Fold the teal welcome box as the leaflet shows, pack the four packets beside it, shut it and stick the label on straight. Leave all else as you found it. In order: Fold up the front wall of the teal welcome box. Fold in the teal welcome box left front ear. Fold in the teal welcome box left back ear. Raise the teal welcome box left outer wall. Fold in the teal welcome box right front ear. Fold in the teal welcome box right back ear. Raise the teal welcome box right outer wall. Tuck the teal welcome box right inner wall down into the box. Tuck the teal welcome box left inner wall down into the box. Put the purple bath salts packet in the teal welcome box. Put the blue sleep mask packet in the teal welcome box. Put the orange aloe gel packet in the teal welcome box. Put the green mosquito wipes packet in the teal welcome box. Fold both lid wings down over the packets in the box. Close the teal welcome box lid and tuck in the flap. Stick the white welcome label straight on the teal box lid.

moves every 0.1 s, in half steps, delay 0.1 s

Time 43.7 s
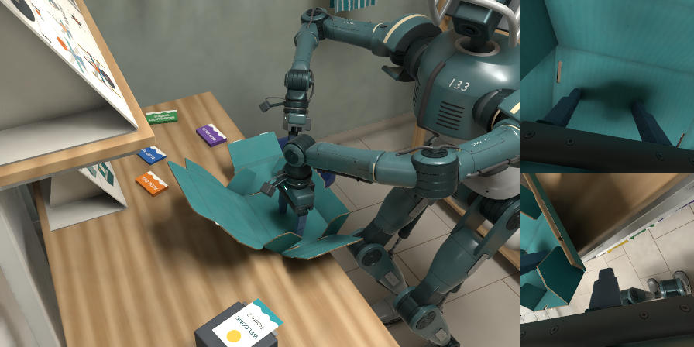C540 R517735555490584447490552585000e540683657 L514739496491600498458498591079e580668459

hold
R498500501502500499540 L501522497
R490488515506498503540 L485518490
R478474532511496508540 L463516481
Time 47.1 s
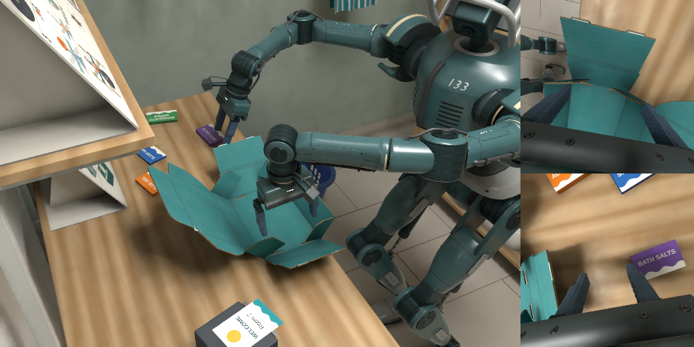C540 R469723568466593484458500591057e527677640 L512712470507600504410508458110e582658459

R511498490 L507536505
R509498491 L504530503
R509496491 L506520503498500501500
R511498490 L514516504497500504500
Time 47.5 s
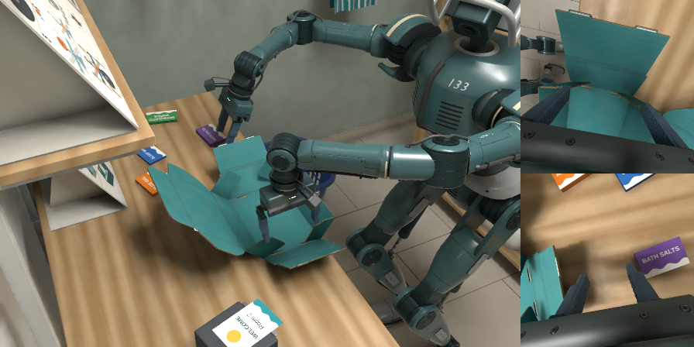C540 R471722566466593484458500591057e527677639 L513718471507600503410508458110e583660457

R508498489 L514520506497502508500
R508498489 L514522506497502511490
R510494481 L511520508497502506500
R511488474 L504516507500500500479
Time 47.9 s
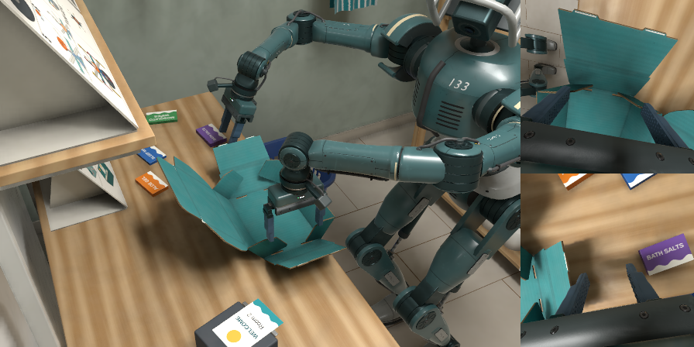C540 R473721564466593484458500591057e527677639 L516720472498600499409498458107e588658451

R513476468 L500518509
R515470465 L499518507500500500481
R516470462 L500520509
R516474462 L498520510500500500480
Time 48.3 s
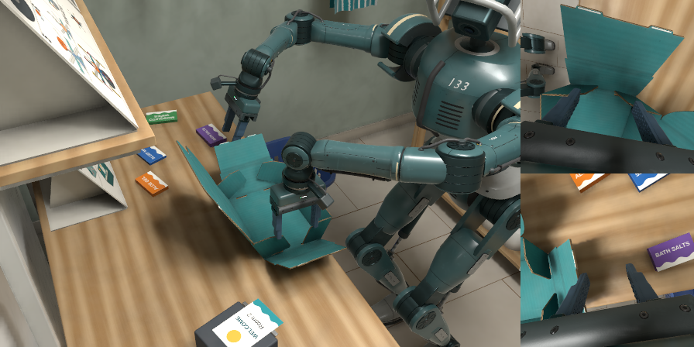C540 R476716558466593484459500591056e525675635 L516721473498600499409498458075e588659451

R515478460501500502500 L498520510
R514480461 L499522507500500500481
R513484464 L500524509
R511486465498500501500 L500524509502500499484
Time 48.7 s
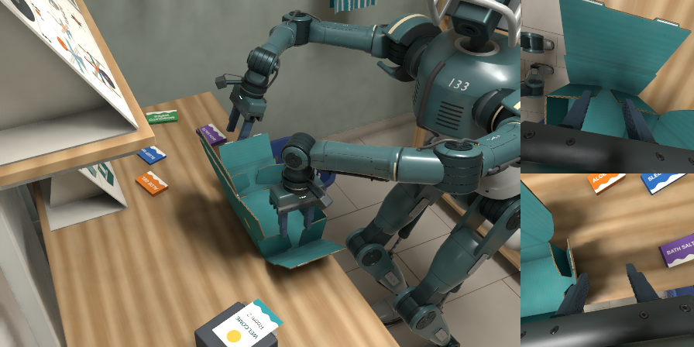C540 R480711550465592484459500591057e523673628 L516723474498600498409497458044e587659452

R509490470 L498526510503500496500
R510494472499500503500e495488478 L498524510502500495500
R515494456 L500524509
R519494438497500504500
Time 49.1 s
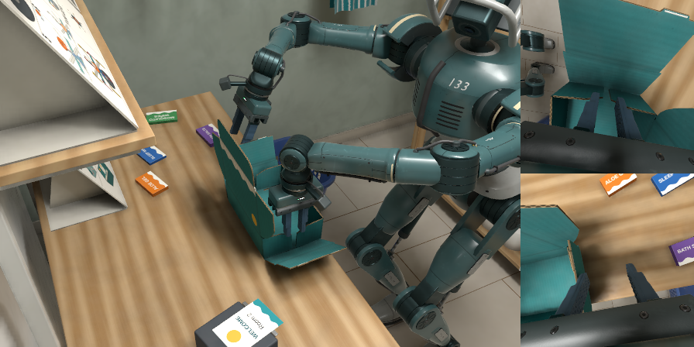C540 R483708543464592484459500591057e521671623 L515724475499600499409499458025e586660453

R521504432497500506500
R518516436497500506500
R516534444498500505500
R511550451497500506500
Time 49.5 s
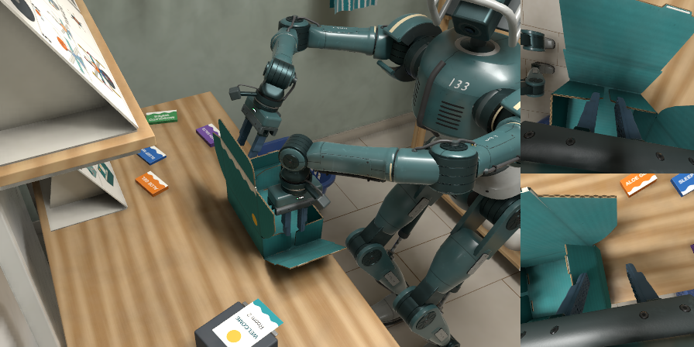C540 R487709529461590482459500591057e520671612 L515724476499600499409498458025e586661453

R504562464497498506500
R496568480497498506460
R491570496497500506460
R490568507498500505460
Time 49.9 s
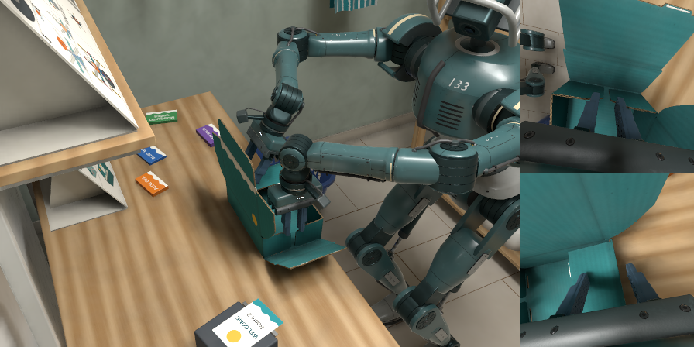C540 R489721521456588480458500591057e519676607 L515724476499600499409498458025e586661453

R485560515498500505500
R482550518498500505500
R487528514
R493512504501500502460
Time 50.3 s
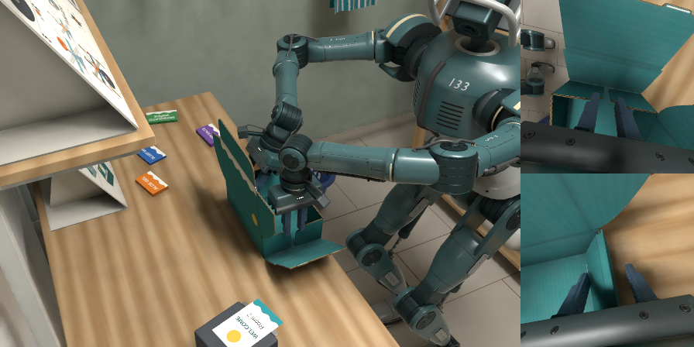C540 R486733524452585478458500591050e520682610 L515724476499600499409499458025e586661453

R495506503503502501466
R491508509
R493514508
R494520505
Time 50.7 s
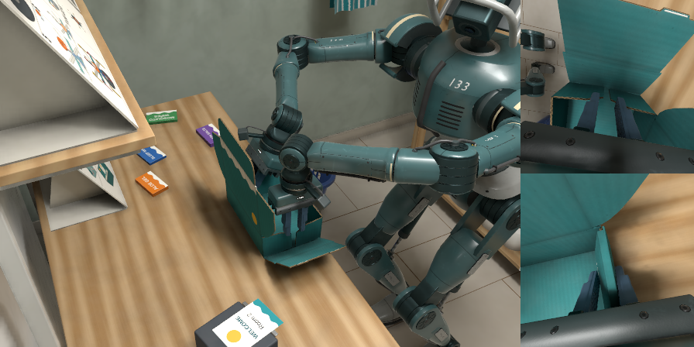C540 R486734523452585476458502591023e520683611 L515724476499600499409499458025e586661453

R494528505
R496538505
R496544502
R500540496
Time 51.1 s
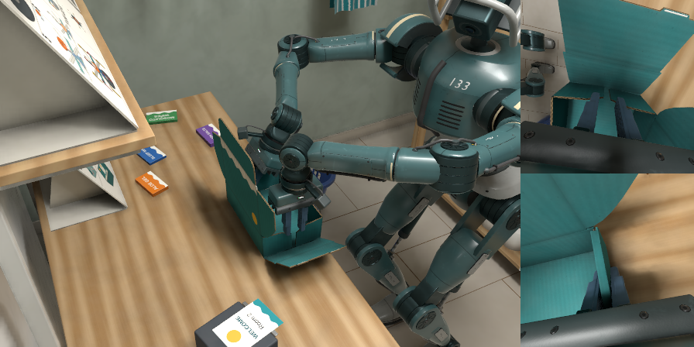C540 R486735525451584477459501591009e520684612 L515724476499600499409498458025e585661453

R498544496
R498550496501500497497
hold
R497542495
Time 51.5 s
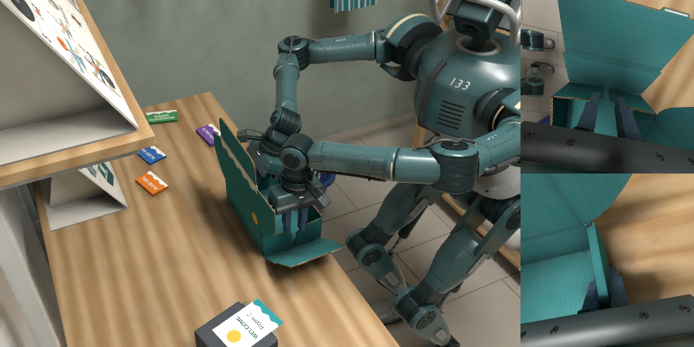C540 R486737525452585478459500591010e520684611 L515724476498600499409498458025e585661453

R497522495
R497502495
R497496495 L502522499
R496496493
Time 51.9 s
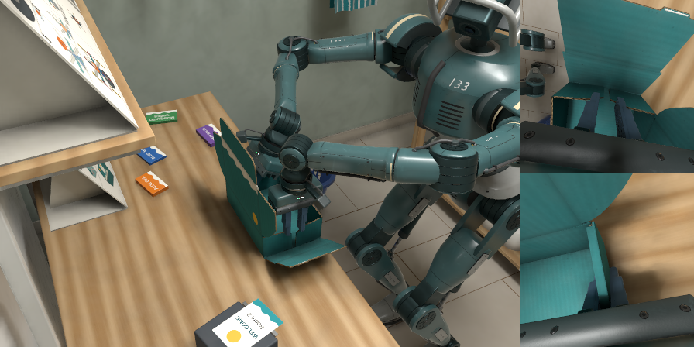C540 R486737525453586479459500591009e520684611 L515725476499600499409499458024e586661453

hold
hold
L503472496501502497533
L506430490501508497500
L520426460497530504500e533458476
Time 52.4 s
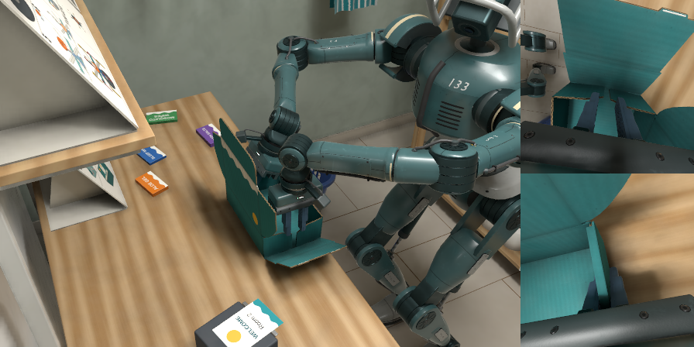C540 R486737525453586478458500591009e520684611 L516722476500600499409500458028e586660453

L536452427492554506500
L545476404490568507500
L548488398489576508500
L547496401487578509500
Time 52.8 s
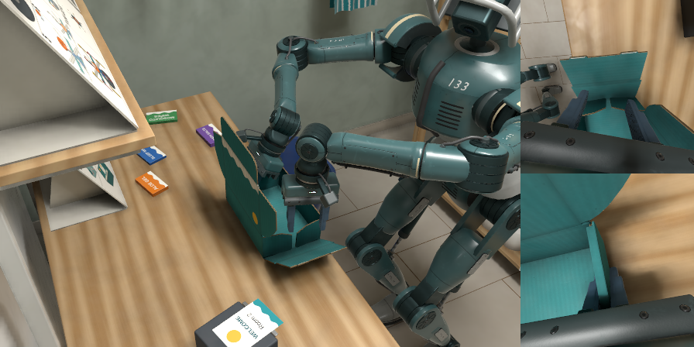C540 R486736524453585478458500591009e520684611 L522711462494600495400494493057e597654444

L541504411486576507500
L530528428479582507500
L519554442471588509500
L512568455469588510500e556528473
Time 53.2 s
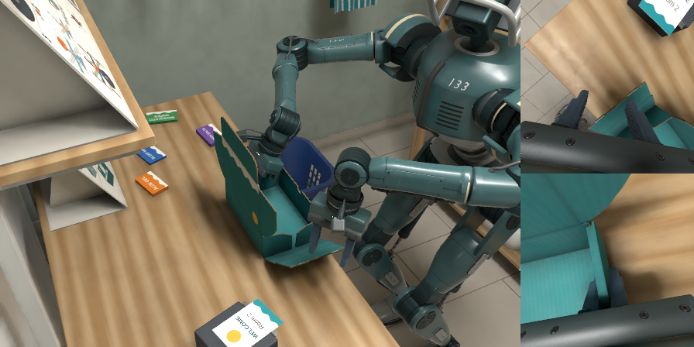C540 R486736524452585478458500591009e520684611 L531712442481598489415490552057e614657432

L510568463472582510500
L505540479481550508500
L502514495
hold
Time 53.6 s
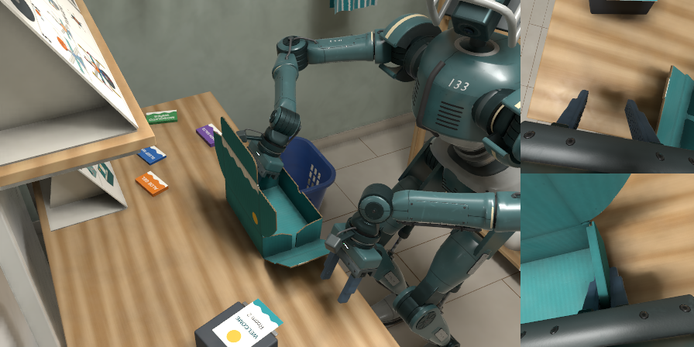C540 R486736524453585478458500591009e520684611 L534725434466593484456500590057e624663427

hold
L483490523
L468476546
L467462553
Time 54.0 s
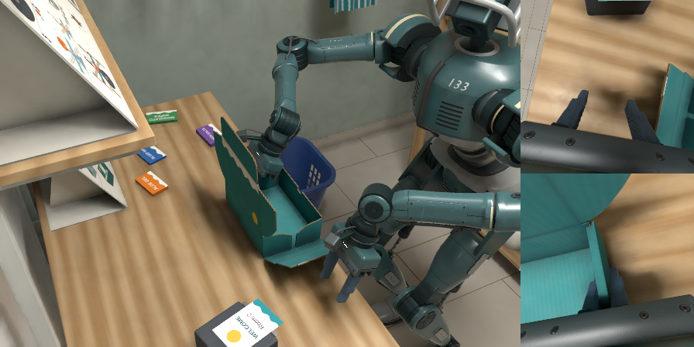C540 R486736524452585478459500591009e520684611 L532724436466593484457500590057e622663428

L472452551
L474456554
R501500497499498503500 L472462558498500501500
L468468560e459472529
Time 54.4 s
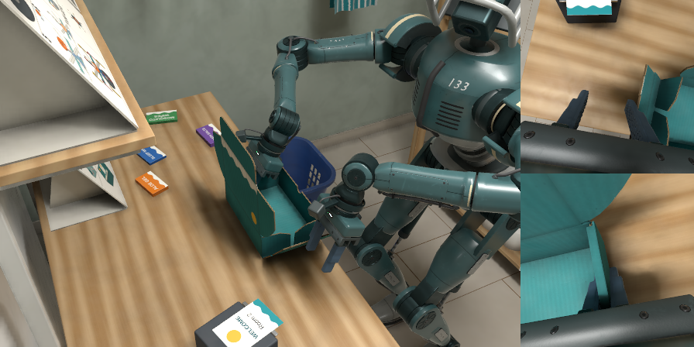C540 R485736525453586479459500591009e520684611 L526714448466593484457500590057e614658432

L466474561499500503500
L465482562498500505500
L460490575498502505500
L463504562497500506500
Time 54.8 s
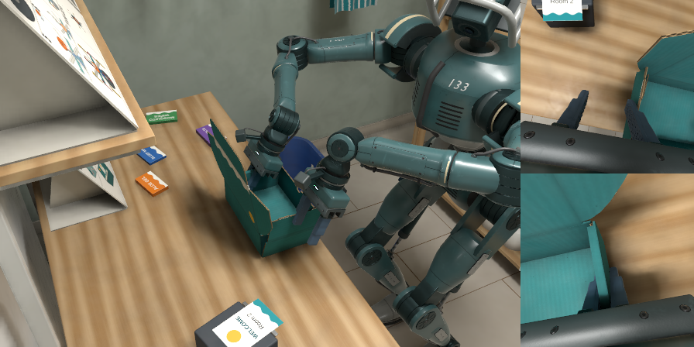C540 R486736524453585477458501591009e520684611 L518708461464592483457500590057e605653438

L465516554497502506500
L468532546498502505500
L470548541499500507500
L477560526497500508500
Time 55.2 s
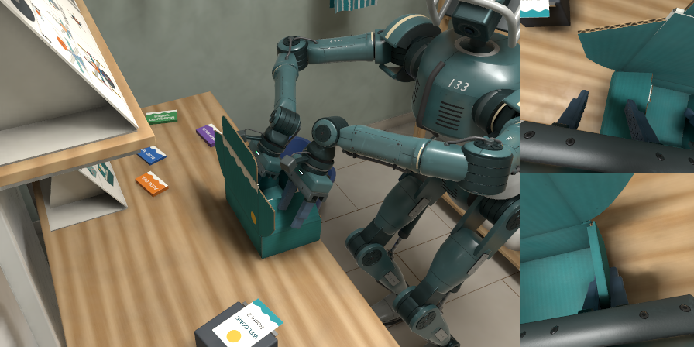C540 R485736525453585479459500591009e520684611 L511712474461590481457501590057e595654445

L486566512497500508460
L495568498497500508460
L500568487498502505460
L502558478498500505462
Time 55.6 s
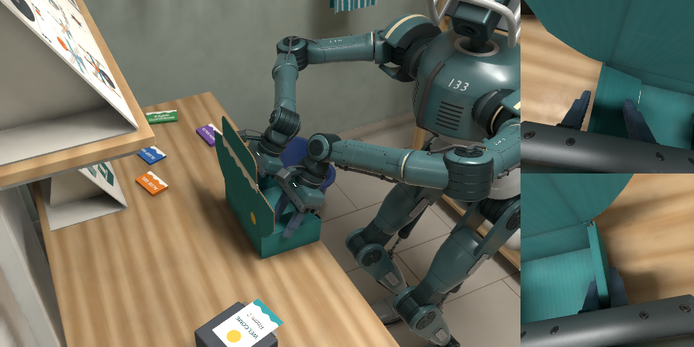C540 R486736525453585479459500591009e520684611 L507725477455587479457500590046e591660447

L504546473497500506500
L502526483
L503520485
hold
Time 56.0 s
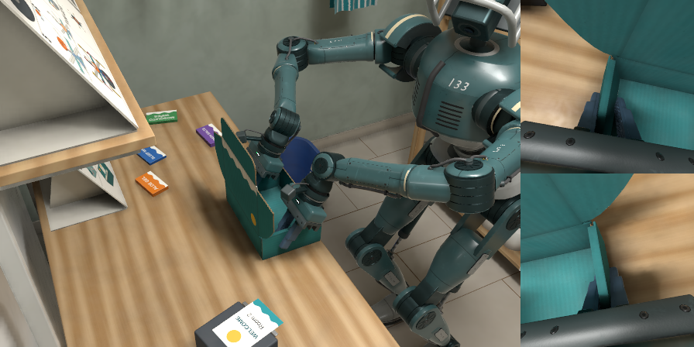C540 R486736524453586479459500591009e520684610 L507733475450584480458497591024e593665445

L504520486
L504526486
L504532486
L504540486e490508507
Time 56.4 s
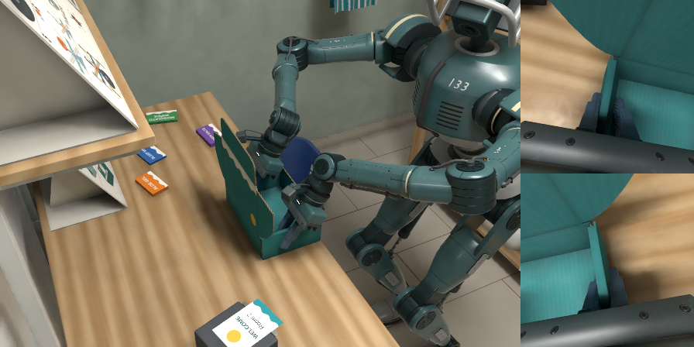C540 R486736524453586479459500591009e520684610 L507733474450584480458497591022e593665444

L504548486
L504556486
L504560486
L505556488
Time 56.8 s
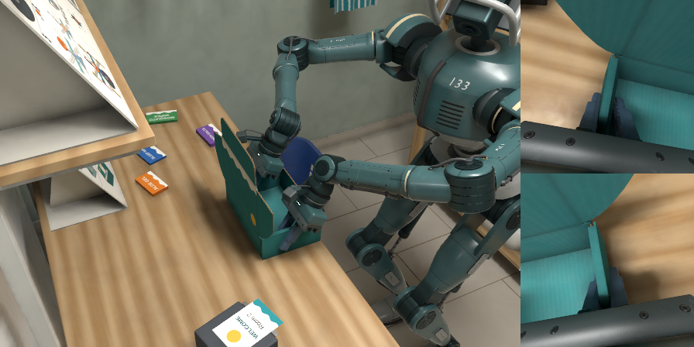C540 R486736525453586479459500591009e520684610 L507735474449583479458497591020e592665445

L503556492
hold
L504548491
L504528491
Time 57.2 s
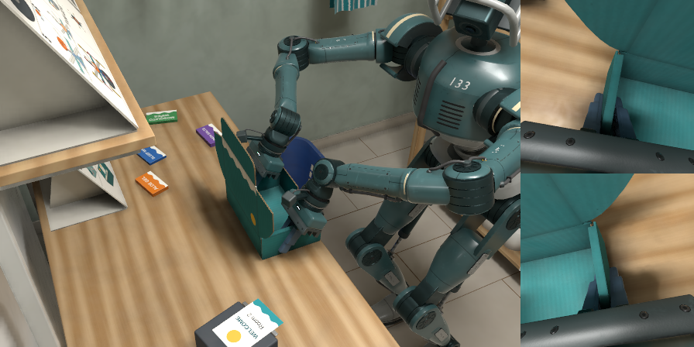C540 R486736525453586479459500591009e520684610 L507736474450584479458498591015e592666445

L504508491
L503502494
L502502495
hold
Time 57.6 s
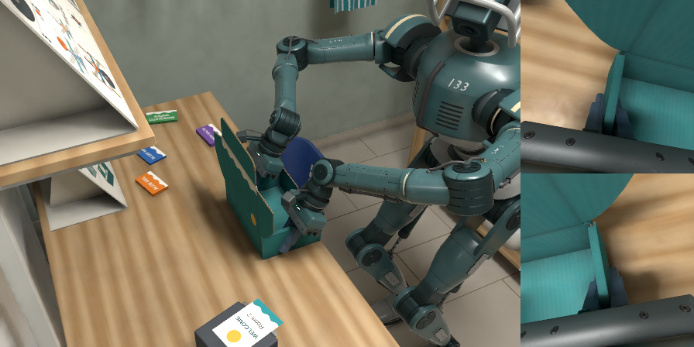C540 R486736524453586479459500591009e520684611 L508736473452585479457498590011e592666445

hold
L500504496497500499497
L498504496
L498504496496502497500
L497504495
L497508495
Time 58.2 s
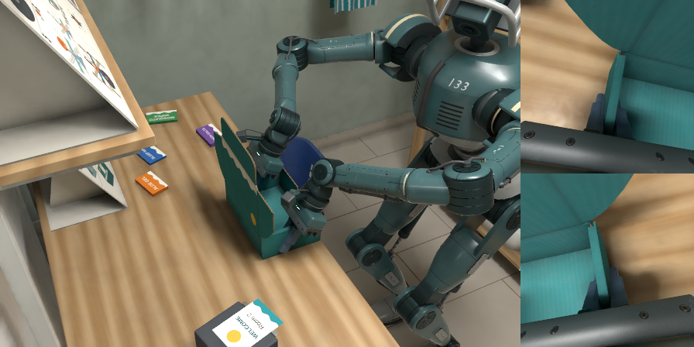C540 R486736524453585478459500591009e520684611 L508736473452585479458499591010e592666445

L500514496
L500522496497500499500
L500528496
L502532495
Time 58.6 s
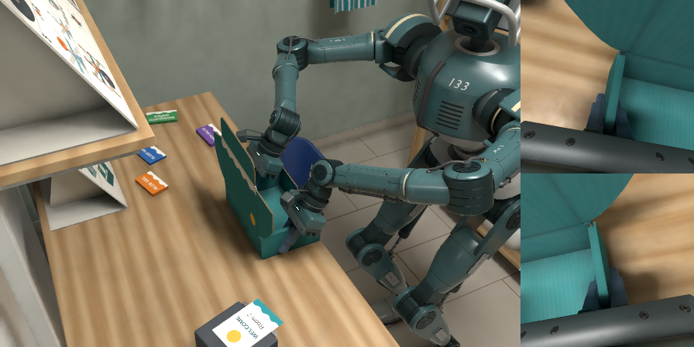C540 R486736525453586479459500591009e520684610 L507736473451585479458498591010e592666445

L502538495
L502544495
L502548495
L502548495
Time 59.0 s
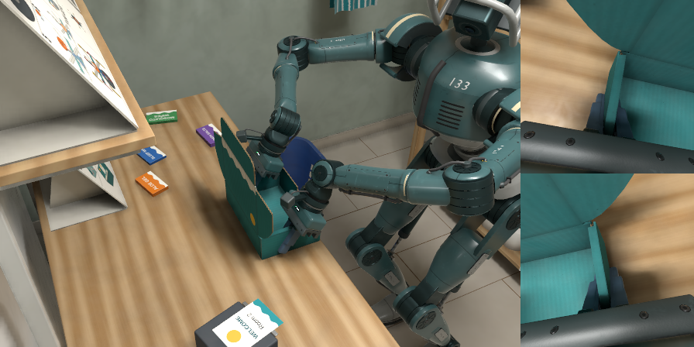C540 R486736525453586479459500591009e520684610 L507737473451585479458498591010e592667445

L502544495
L502524495
L502502495
L502498495
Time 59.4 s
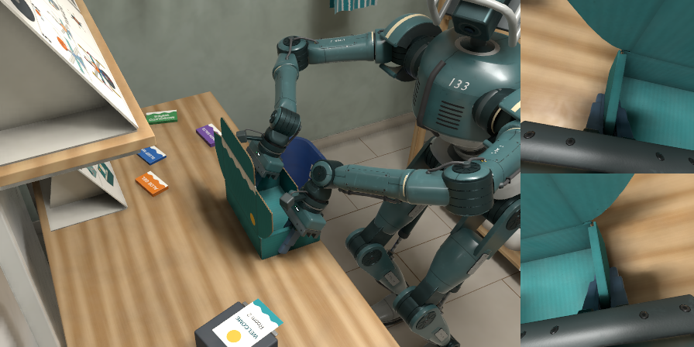C540 R486736525453586479459500591009e520684610 L507737473452585480458498591010e592667445

hold
hold
L498500496
L498500496496502500496
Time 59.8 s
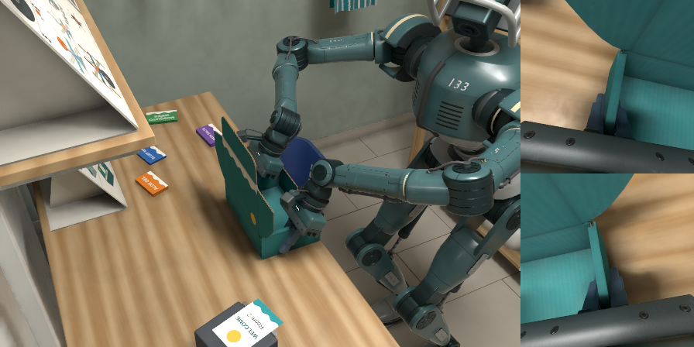C540 R486736524452585478459500591009e520684611 L508737473452585479458499591010e592666445

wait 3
L498502496
L498508496
L498514496
L498520496
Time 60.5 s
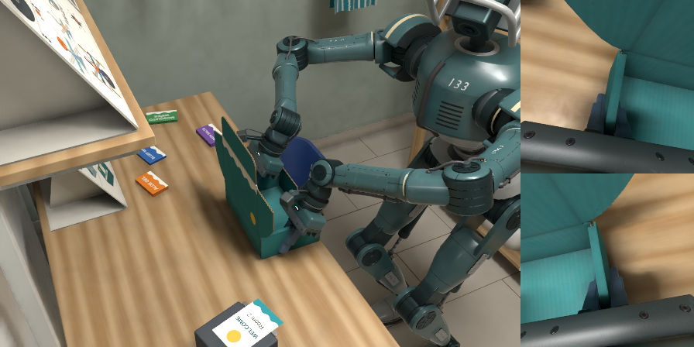C540 R486736524452585478459500591009e520684611 L508737473452585479458499591009e592666445

L498524496
L500530496
L500534496
L500540496
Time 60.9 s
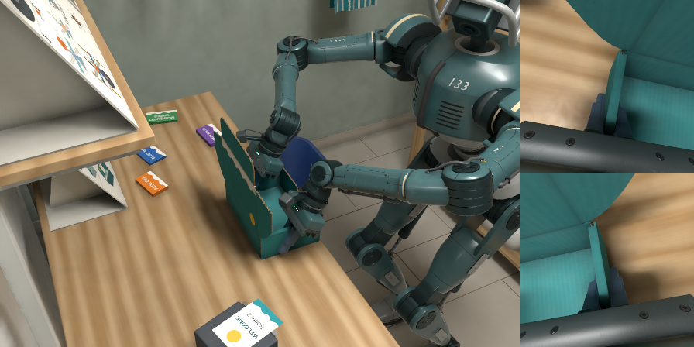C540 R486736525453586479460500591009e520684610 L507737473453586479459499591009e592667445

L500544496
L502544495
L502540495
L502520495
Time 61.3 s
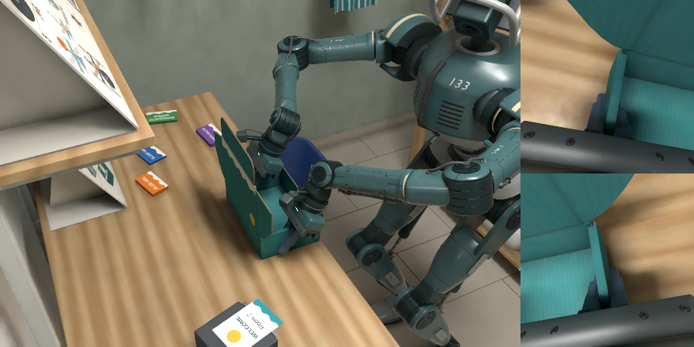C540 R486736525453586479460500592009e520684610 L507737473452585480459499591009e592667445

L502500495496498502500
L500496496
L499496498
hold
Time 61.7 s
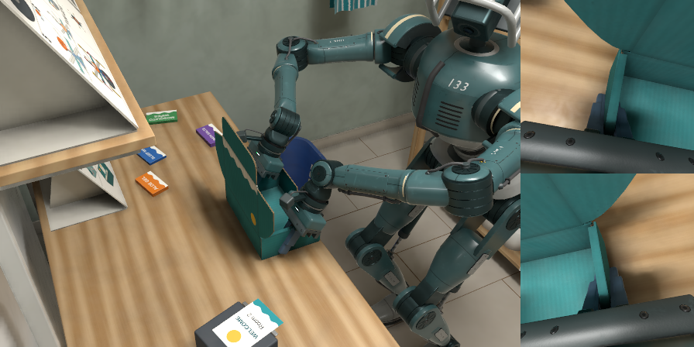C540 R486736524452585478459500591009e520684611 L507737473452585479458499591009e592666445

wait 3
L498500496
hold
L498500496
hold
hold
R500502500500498500519 L498500496498500501519
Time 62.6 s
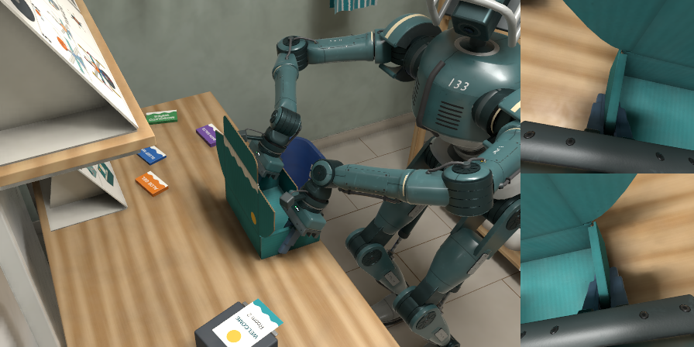C540 R486736524452585478459500591009e520684611 L507737473452585479458499591009e592666445

hold
L499500498
hold
hold
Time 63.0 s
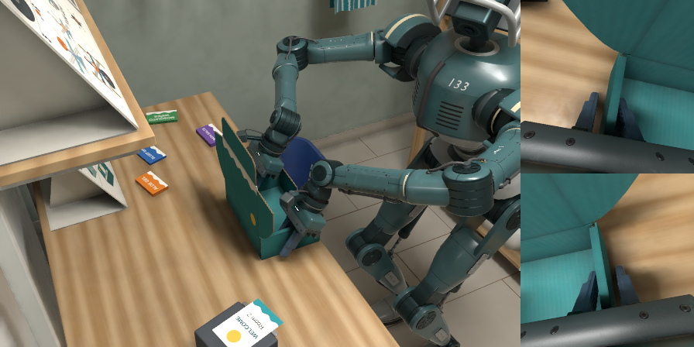C540 R486736524452585478459500591028e520684611 L507736472452585478458500591028e592666445

hold
R507484505 L509486504
R524456512 L523460510
R536430517 L535438515
R542420519 L541432517e523454492
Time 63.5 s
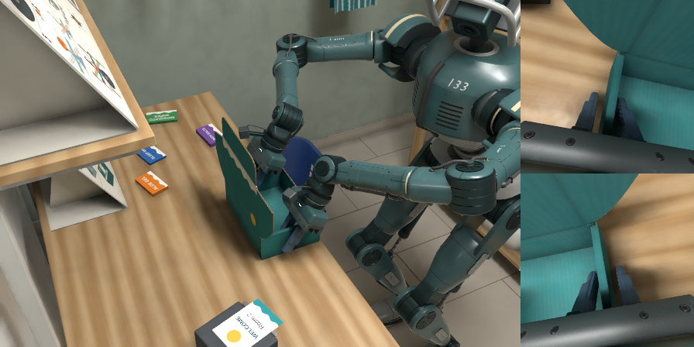C540 R488732526452585478458500591028e520682613 L510732474452585478459500591028e594664444

R533424523500504500540 L545432517
R519428535501510497540 L550430514
R489446553499524494540 L559446496504498500500
R452472577497542490540 L569478468509496504500
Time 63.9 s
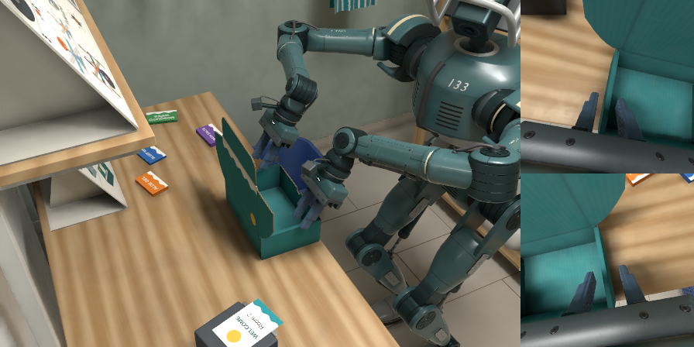C540 R495715532452585479461501592041e520674618 L520717477451585478459500591028e601654441

R429490594498554488500 L572512457516496510500
R424500601497560486500 L572542465525494514500
R428508603496566484500 L555544480523496513500
R433518605496570484500 L526522493510498506500
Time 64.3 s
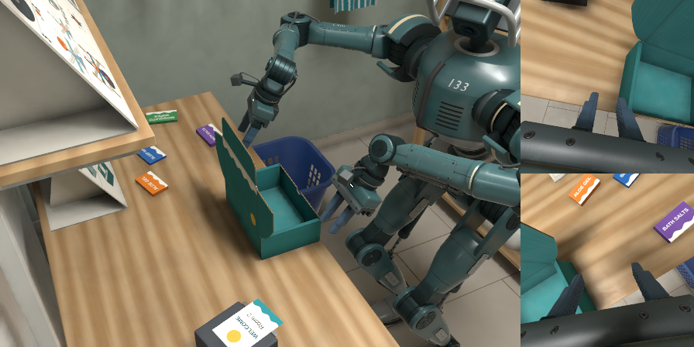C540 R482711551455589495499505600077e522673626 L535717470446583487456486589028e620658429

R438526605496574484500
R441534603498576483500
R443540598498576483500
R445546592496576484500
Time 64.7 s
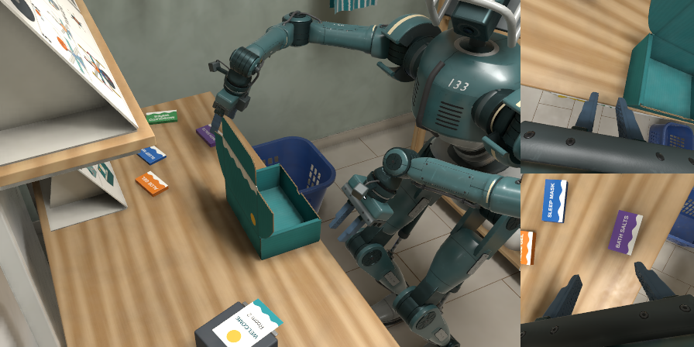C540 R468716574470595513553505584081e523674630 L538720469443582490456481588028e625661427

R458538570496558488500
R483518532499526494500
hold
hold
